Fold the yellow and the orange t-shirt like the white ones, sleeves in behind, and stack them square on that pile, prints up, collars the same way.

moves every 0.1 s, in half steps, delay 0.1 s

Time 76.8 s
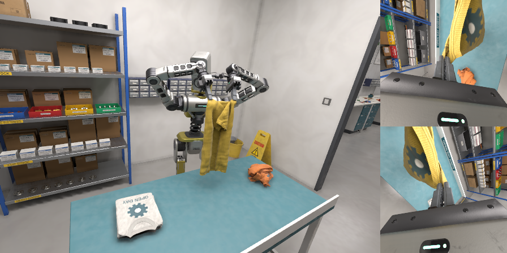C519 R533549507529576442520436426004e447526539 L568549516502576435480564574002e629530581

hold
hold
hold
hold
hold
hold
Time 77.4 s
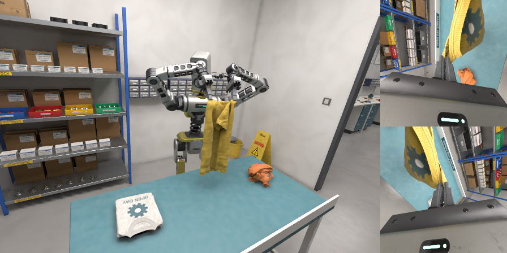C519 R533549507529576442520436426004e447526539 L568549516502576435480564574002e629530581

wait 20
B500500499
B500500495
B500500488
B500500480
B500500473
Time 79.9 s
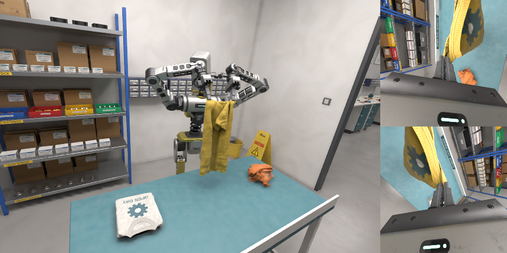C519 R530549507528576441518436426004e446526540 L566549515501576435482564575002e628530579

R497500500 B500500466
L497500500 B500500459
B500500452
B500500446
B500500441
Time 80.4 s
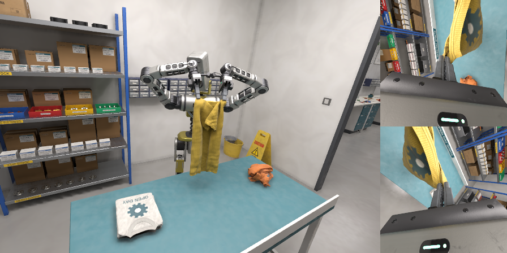C519 R511549508517576437505436423004e433526556 L548549509489576436495564577002e620530561

B500500436
R499500501 B500500431
B500500427
B500500424
R500498500500502500500 B500500422
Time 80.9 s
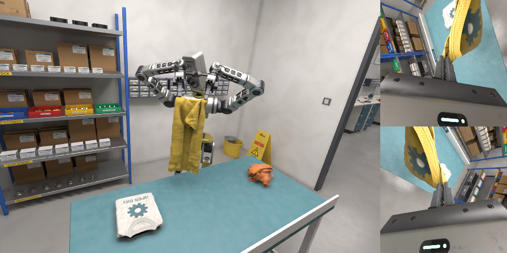C519 R486549514502576435487436424004e423526576 L522549507474576440514564576002e607530542

B500500420
R500500500 B500500418
B500500418
B500500418
B500500419
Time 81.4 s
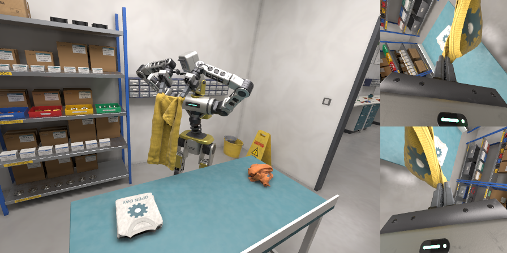C519 R457549530482576438464436432004e417526608 L490549512457576451536564568002e581530520

L500500500 B500500420
B500500422
B500500425
B500500429
B500500434
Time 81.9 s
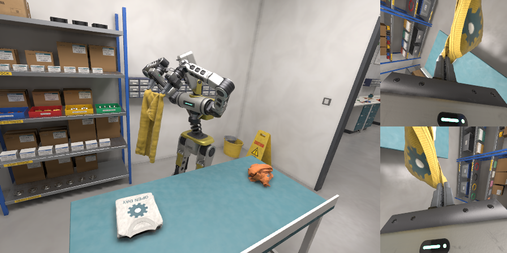C519 R434549556463576447444436448004e422526646 L459549529444576467556564553002e545530506

B500500438
B500500443
B500500449
B500500456
R501500499 L501498499 B500500462
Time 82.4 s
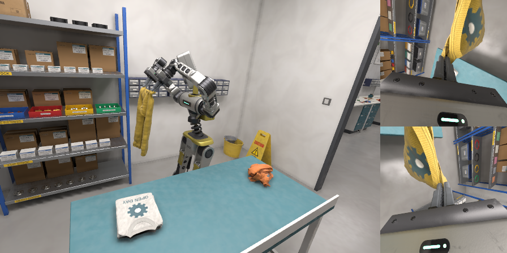C519 R425549574453576455435436459004e429526664 L444549543438576479565564541002e525530504

B500500469
B500500476
L501500499 B500500483
R501500499 B500500491
B501500497
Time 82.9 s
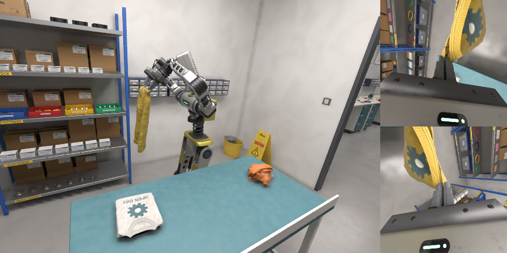C519 R421549584449576460431436466004e435526674 L437549551437576485569564534002e513530504

B506500500
B514500501
R496500498 B522500501
B529500500
B536500500
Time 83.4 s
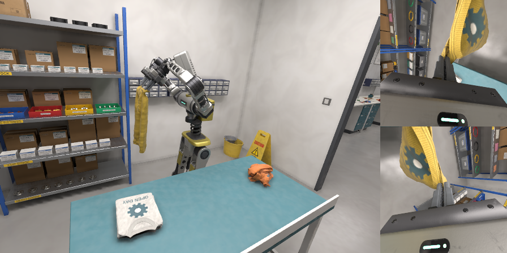C519 R414549580449576460431436466004e427526670 L430549547437576485569564534002e505530500

B543500500
B549500500
B554500500
B558500500
B562500500
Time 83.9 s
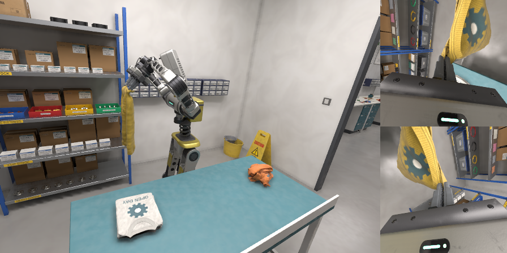C519 R392549569449576460431436466004e408526661 L408549536437576485569564534002e486530491

B566500500
B568500500
B570500500
B570500500
B570500500
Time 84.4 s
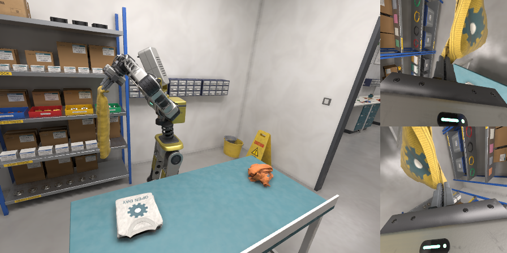C519 R358549553449576460431436466004e376526645 L374549520437576485569564534002e453530475

B569500501
B568500501
B565500500
B561500500
B557500500
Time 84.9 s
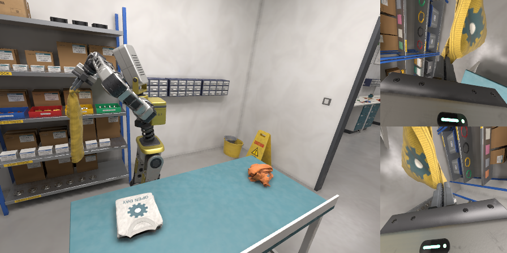C519 R322549535449576460431436466004e336526625 L337549502437576485569564534002e413530456

B552500500
B547500500
B541500500
B534500500
B527500500
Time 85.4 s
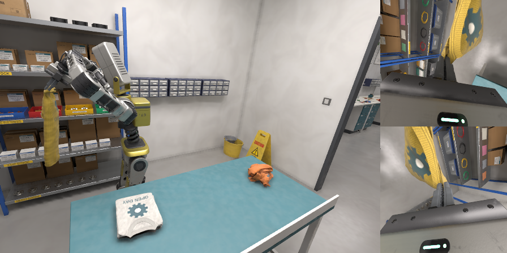C519 R301549525449576460431436466004e316526616 L317549492437576485569564534002e394530446

B520500500
B512500500
hold
B500500504
B500500510
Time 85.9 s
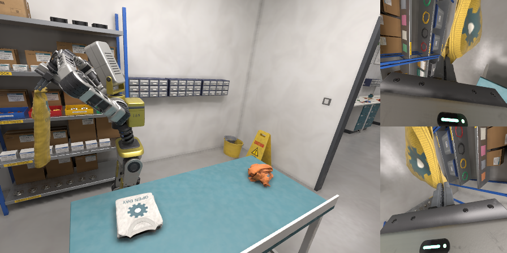C519 R294549522449576460431436466004e308526612 L310549489437576485569564534002e386530442

B500500517
B500500523
R501500499500498500500 L501500499 B500500530
B501500536
L501500499 B501500543
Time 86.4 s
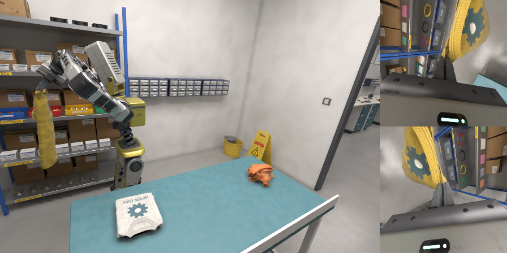C519 R298549513453576455435436459004e304526605 L316549482438576479565564540002e394530442

B500500549
L501500499 B500500554
R501500499 B500500558
L501500499500498500500 B500500563
B500500568
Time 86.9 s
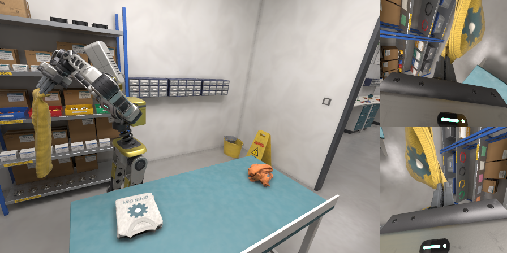C519 R307549494463576447444436447004e295526587 L332549467444576467556564552002e415530443

B500500572
B500500575
B500500578
B500500580
B500500581
